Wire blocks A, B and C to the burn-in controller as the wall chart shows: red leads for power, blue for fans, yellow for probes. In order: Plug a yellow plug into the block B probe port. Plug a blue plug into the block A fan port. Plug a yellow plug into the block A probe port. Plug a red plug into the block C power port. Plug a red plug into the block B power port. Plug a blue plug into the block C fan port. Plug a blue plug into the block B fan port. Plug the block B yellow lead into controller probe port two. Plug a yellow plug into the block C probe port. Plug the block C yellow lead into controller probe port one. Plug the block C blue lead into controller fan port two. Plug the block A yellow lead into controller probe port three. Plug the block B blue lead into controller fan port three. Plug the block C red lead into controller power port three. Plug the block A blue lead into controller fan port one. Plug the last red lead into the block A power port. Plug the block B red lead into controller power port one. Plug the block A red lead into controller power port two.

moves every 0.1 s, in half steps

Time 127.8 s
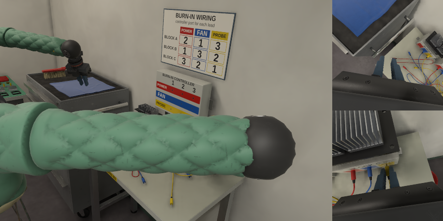C523 R559663476541583538568500427011e544556344 L398602562510591541597500477020e269545564

R514498511
R514498511
hold
hold
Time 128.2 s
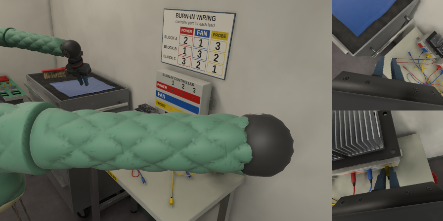C523 R560663477540584537568500427011e544556346 L398602562510591541597500477020e269544564

R504498501
R501498499
R500498497
R497498497
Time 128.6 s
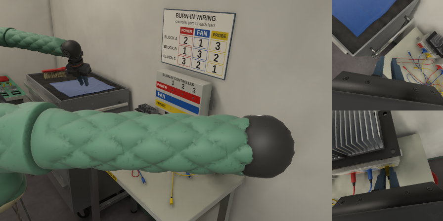C523 R560663477541583538568500427011e544556345 L398602562510591541597500477020e269544564

hold
hold
R497498497500500500510
R499498499500500500509
hold
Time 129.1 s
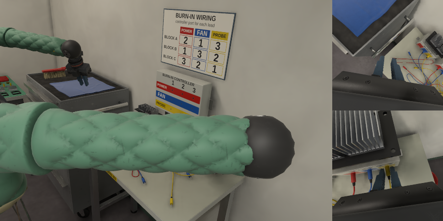C523 R560663477541583538568500426021e544556345 L398602562510591541597500477020e269545564

R500496497
hold
hold
hold
R493478490e500488500
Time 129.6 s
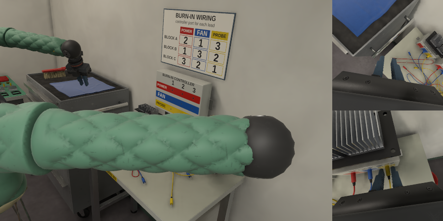C523 R560663477541583538568500426020e544556345 L398602562510591541597500477020e269545564

R483456480500502500500e498478487
R471444469500512500500e497478483
R464450460500524500500e497486489
R465462458500538500500
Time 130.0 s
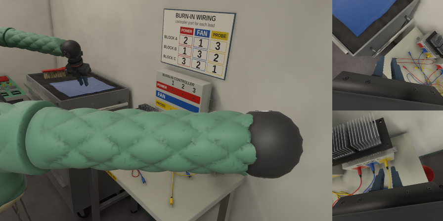C523 R553652470546583533558500419020e543552339 L398602562510591541597500477020e269545564

R470480459500550500500
R471494458500554500500
R473496459500554500500
R473496459500554500500e503506537
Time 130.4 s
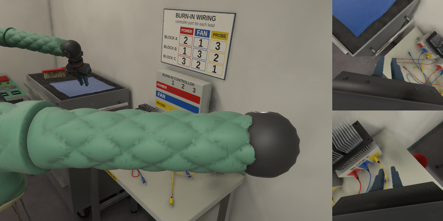C523 R547650462555583513523500403020e544553341 L398602562510591541597500477020e269544564

R470496459500554500500
R470496459499556499500
R471500461499556499500
R470500462500556500500
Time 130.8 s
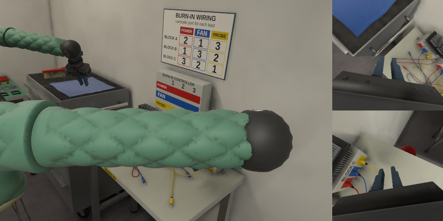C523 R541650454556582490482500402020e544554347 L398602562510591541597500477020e269544564

R471500461500554500500
R468502461500554500500e502514530
R468502461499554499500
R468502464499554499500
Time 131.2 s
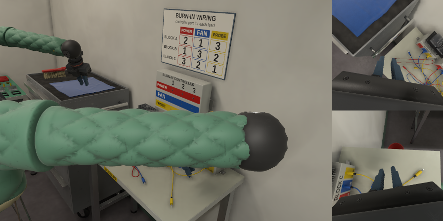C523 R534651446548582469445501416020e545557351 L398602562510591541597500477020e269543564

R467504462499554501500
R468504464499554501500
R467504465500554500500e500518508 Le510496504
R467508465500554500500e500496514 Le510498504
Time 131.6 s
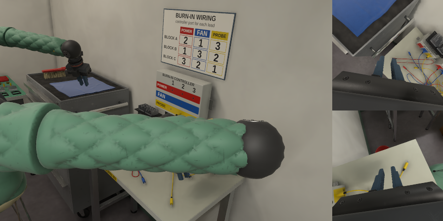C523 R527652439531582453417500445020e545562352 L398602562510591541597500477020e269544564

R468506467500552500500e500490508
R466508467500554500500e500506500
R464514468500554500500e500524492
R468516472499548501500e501524490
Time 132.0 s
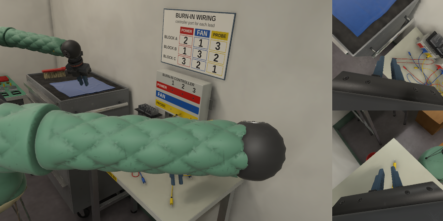C523 R520655432511582444402500481020e545562350 L398602562510591541597500477020e269544564

R474518475499542501500
R481518482500532500500
R487520487500518500500
R493512493500508500500
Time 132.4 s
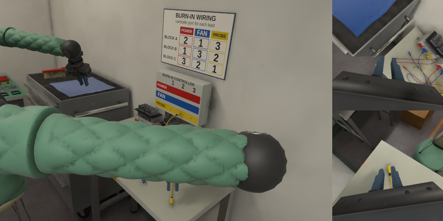C523 R517659430500582443400500501020e545566347 L398602562510591541597500477020e269544564

hold
hold
hold
R500514494501502501500
R500530489501504501500
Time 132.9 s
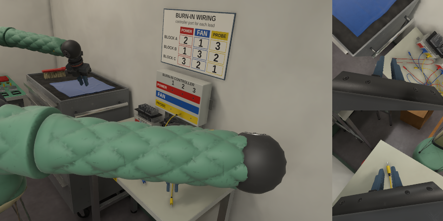C523 R516661429499582443400500502020e544567347 L398602562510591541597500477020e269544564

R500538489500504500500
R501534493
R500528497
R500518497
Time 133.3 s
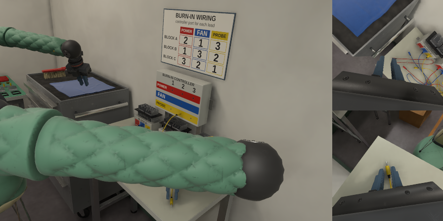C523 R516668428497582443400500504020e544571347 L398602562510591541597500477020e269544564

R500508497
R500500497
R500498497500500500480
hold
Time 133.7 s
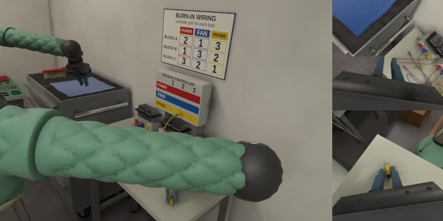C523 R516670428498582443400500504020e544572347 L398602562510591541597500477020e269544564

hold
hold
hold
hold
R497474500
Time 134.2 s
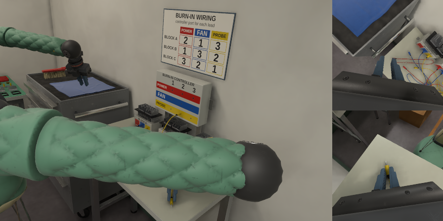C523 R516670428497582442400500504010e544572347 L398602562510591541597500477020e269544564

R496448507501494499500
R489430526503476500500e502464533
R481430543500458500500
R478436557497450500500
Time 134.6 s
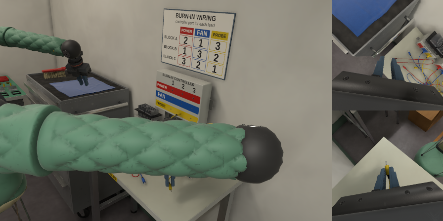C523 R514656435510582444402500483010e545565352 L398602562510591541597500477020e269544564

R478446563497448500500e497448589
R477452567500446500500e493430593
R477454567500444500500e490442585
R477458567500444500500e488462575
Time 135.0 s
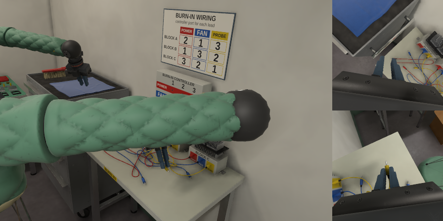C523 R509646450531582452417500445010e543552370 L398602562510591541597500477020e269543564

R480462567500446500500e487470568
R481462571500444500500e484468568
R478466571500444500500e484470562
R480466572503446500500
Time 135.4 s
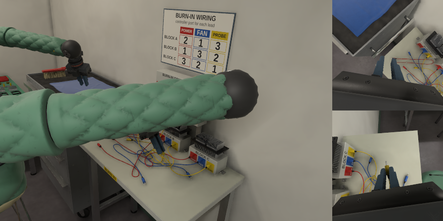C523 R505639465548582468446499416010e540545383 L398602562510591541597500477020e269544564

R480466575503446500500
R481466577501446499500
R480468578500444500500
R483470578500444500500
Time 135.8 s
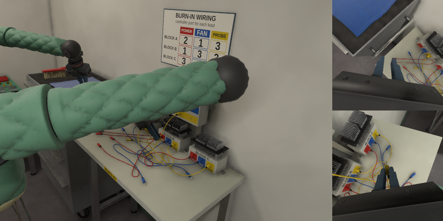C523 R500632483557582490484499401010e537538392 L398602562510591541597500477020e269544564

R486470581501444499500e490492527
R486470584503444500500e490502527
R487474585501446501500
R489474589501446501500
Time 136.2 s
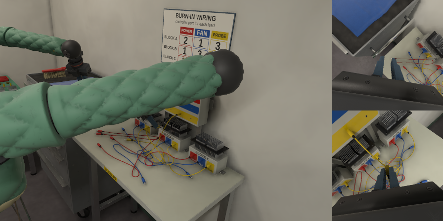C523 R498626501556582513524499403010e535536397 L398602562510591541597500477020e269543565

R493476591501446501500
R501476596501446499500
R510480596503450500500
R521484590501460501500
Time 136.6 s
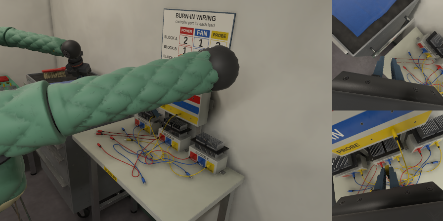C523 R498622522547581533558499419010e533534401 L398602562510591541597500477020e269543565

R532490579501470501500
R532494559503482500500e492512526
R526498534503492500500
R514498514
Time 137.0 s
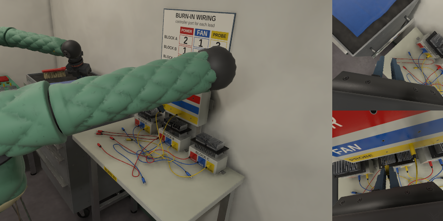C523 R505622534543581539568500426011e532535404 L398602562510591541597500477020e269543564

R506498503
hold
hold
hold
hold
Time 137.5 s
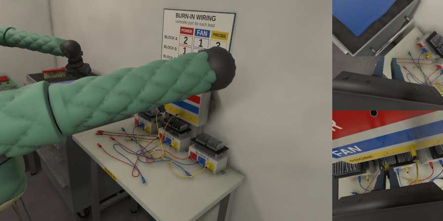C523 R505622534543581539567500426011e532535404 L398602562510591541597500477020e269543564

hold
R511496497499500501500
R523496497
R521496501
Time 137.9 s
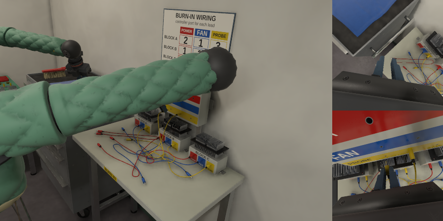C523 R508622535543582539567500426011e532535403 L398602562510591541597500477020e269543564

R514496505
R511496508
R511496508
R511498508
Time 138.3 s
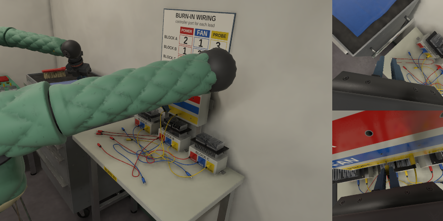C523 R510622537543582539567500426011e532536404 L398602562510591541597500477020e269544564

R510496507
R514496508
R516498510
R517498511
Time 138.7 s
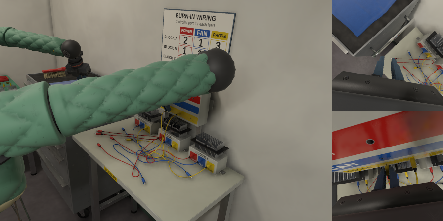C523 R512622538542583538567500426011e532536405 L398602562510591541597500477020e269543564

R521496515
hold
hold
R511498505
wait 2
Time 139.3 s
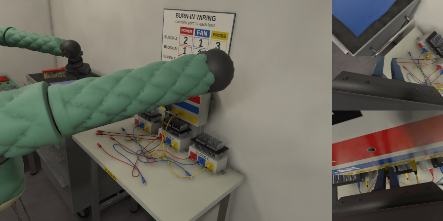C523 R513622539542583537567500426011e532537405 L398602562510591541597500477020e270543565

R506498503
R503498500
R500498497
hold
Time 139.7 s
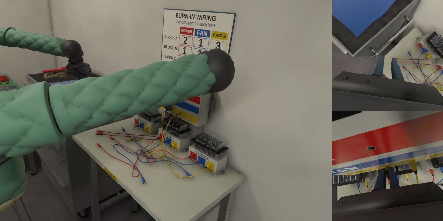C523 R513622539543582538567500426011e532537405 L398602562510591541597500477020e270543565

hold
R500498497500498500510
R500498497500498500509
hold
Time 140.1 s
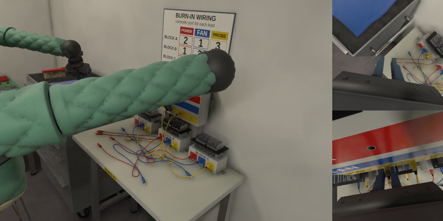C523 R513622539542582538568499427021e532537405 L398602562510591541597500477020e269543564

hold
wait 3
R500496497
hold
hold
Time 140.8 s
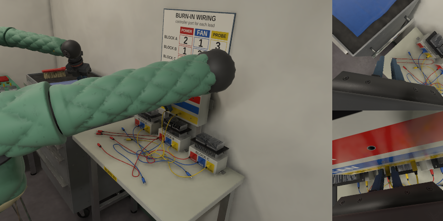C523 R513622539542582539568499427020e532537405 L398602562510591541597500477020e269543564

R491476489
R481456476500502500500
R471452452501510501500e498472487
R466466431500520500500
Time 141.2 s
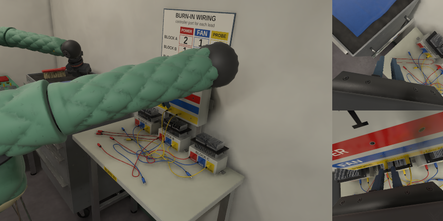C523 R509615533544582537564500423020e532532401 L398602562510591541597500477020e269543564

R475488417500534500500
R487514407499546501500
R501530407497552503500
R510534409497554503500
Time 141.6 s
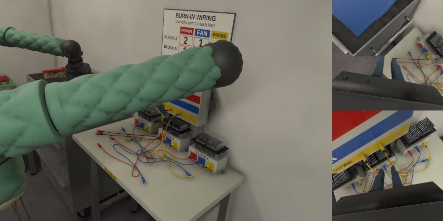C523 R507618514553583520536500407020e533530397 L398602562510591541597500477020e269543565

R513534415499554504500
R516536418500554503500
R521538420499556501500e508526494
R526538425499556501500
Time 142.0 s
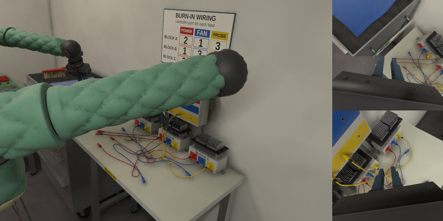C523 R511626497555584498496500400020e536535393 L398602562510591541597500477020e269544564

R529538433500554503500
R533542434500554503500
R536542440500554503500
R536544443500554503500
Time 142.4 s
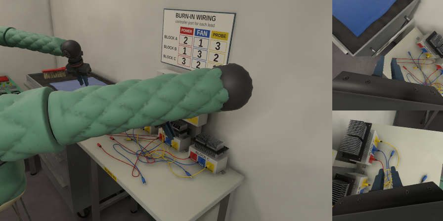C523 R518635484547585477457500410020e538542388 L398602562510591541597500477020e269544564

R540546447500552503500
R542548454501552501500
R547550457501552501500e508544486
R549554461501550501500e507544487
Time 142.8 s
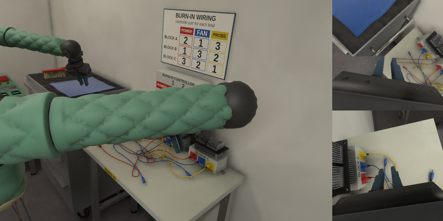C523 R528647475534586462426500433020e541551383 L398602562510591541597500477020e269544564

R549558470501546501500e506548491
R541558478501538501500e503550500
R530548487503524500500e500540508
R515534493503512500500 Le511504505
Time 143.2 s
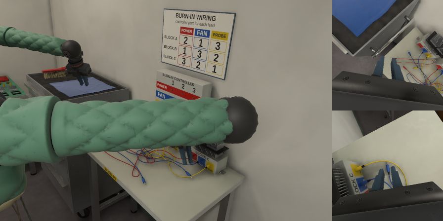C523 R536658471523587456412500453020e542560380 L398602562510591541597500477020e269543564

R506516497
R500506497
R499498499500500500500
hold
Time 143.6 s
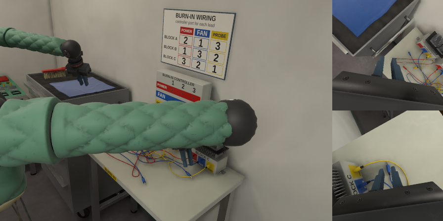C523 R536660471523587455411500454020e542562380 L398602562510591541597500477020e269544564

hold
hold
R503512494503498500500
R503528491504498501500
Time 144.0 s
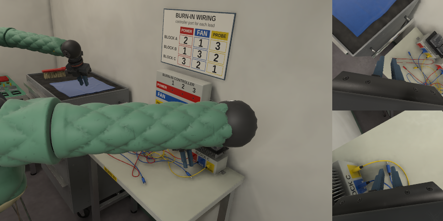C523 R536662470523587457411500453020e542562380 L398602562510591541597500477020e269544565

R504536490
R504534493501500501500
R501528496
R500516497
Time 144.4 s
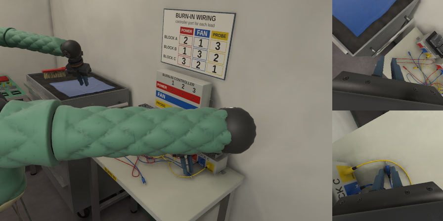C523 R537669470522588457412500453020e542566379 L398602562510591541597500477020e269544564

R500508497
hold
R499498496
R499496496503500500480
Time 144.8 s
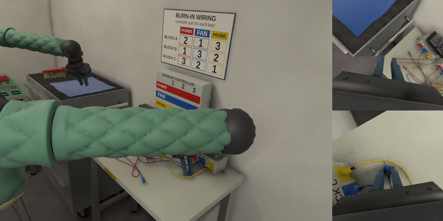C523 R537670470522588457412500453020e542567379 L398602562510591541597500477020e269544564

R500498497
R501498499500500500500
hold
hold
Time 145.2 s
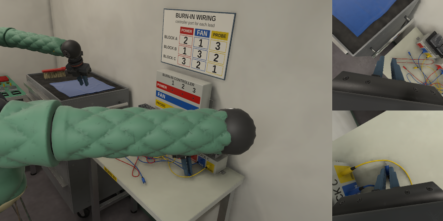C523 R537670470522588458412500453011e542567379 L398602562510591541597500477020e269544564

hold
R504476487
R511452474e504474484
R521434456500496500500
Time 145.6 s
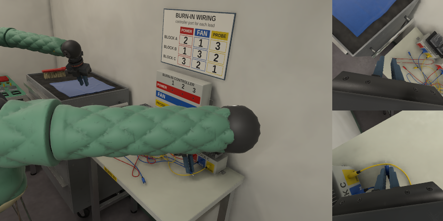C523 R539664466522588458412500453011e543564376 L398602562510591541597500477020e269544565

R525426443500490500500
R508420463500474500500
R484418496500456500500
R469420523499446499500
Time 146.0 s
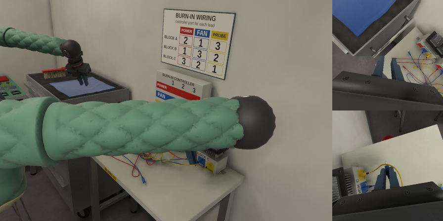C523 R538647462532588465426501433011e544553365 L398602562510591541597500477020e269545564

R464432534497446500500
R461438543499446501500e493462527
R461442546501446501500e492464528
R460444550501446501500e492466528
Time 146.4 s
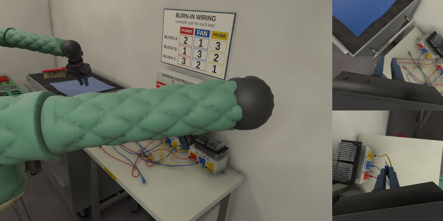C523 R530634472543588480459500409011e543544368 L398602562510591541597500477020e269544565

R458448552500446500500e491468533
R458450554500446500500
R458450560501444501500
R460450564501444501500
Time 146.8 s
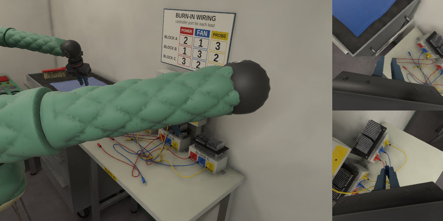C523 R521624484547588499498499400011e541537372 L398602562510591541597500477020e269544565

R461452566501444499500
R463454570501444499500
R467456571501446501500
R474458578501446501500e489488537
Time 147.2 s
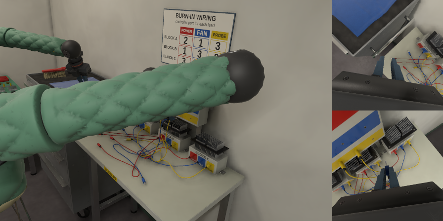C523 R514615500544588518539500408011e539533378 L398602562510591541597500477020e269544565

R481460582501448501500e489490540
R496466582500456500500
R511476578500464500500
R521488556503478500500
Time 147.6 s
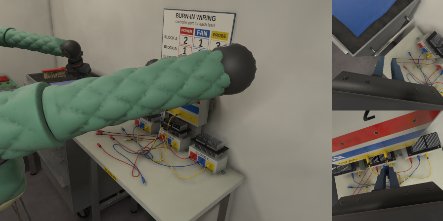C523 R514609518536588530565499424011e537531385 L398602562510591541597500477020e269544565

R523494534
R514496514501498501500
R506496503
hold
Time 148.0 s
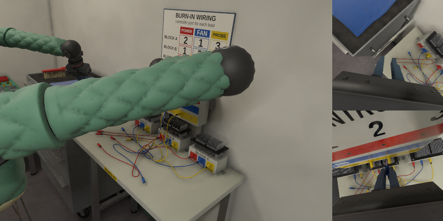C523 R517609522535588532567500425011e537532387 L398602562510591541597500477020e269544565

hold
hold
hold
R513498496
R521498495500498500500
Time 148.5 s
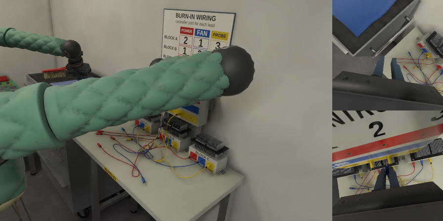C523 R517609522535588531567500425011e537532386 L398602562510591541597500477020e269544565

R521498498
R516496507
R513496510
R510496510
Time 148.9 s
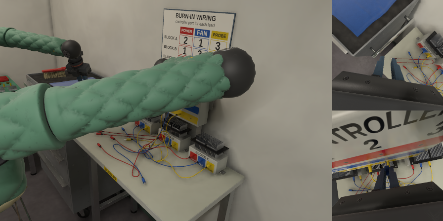C523 R522609523535588532567500426011e537533386 L398602562510591541597500477020e269544565

R510496507
R511496505
R514498508
R513498510
